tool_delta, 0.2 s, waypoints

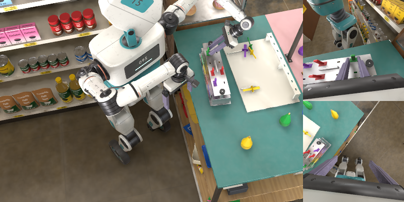R 42 1361 808, 0 100 0, -76 0 -64, 128. L 244 1597 1253, -67 74 -7, -11 0 99, 30. Base. Camera 1728, -5 86 50, 100 6 0

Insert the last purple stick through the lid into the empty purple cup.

L502500496500500500500 B500500500
